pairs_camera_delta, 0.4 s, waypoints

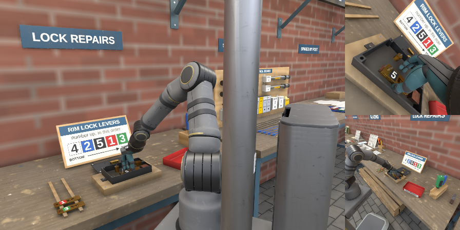R -184 229 994, 3 98 20, -60 -14 79, 44, tips 12 11 104, 20 67 105, 6 68 105. Base. Camera 1352, -3 -98 -20

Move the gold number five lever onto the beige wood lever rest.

position x=-1 y=+0 z=+0 rotation rx=+0.3 ry=+0.1 rz=+0.2 grip=-11 thumb thumb_x=+0 thumb_y=+5 thumb_z=+0 index index_x=+0 index_y=-6 index_z=+0 middle middle_x=+0 middle_y=-6 middle_z=+0 | base forward=+0 left=+0 turn_left=+0.0
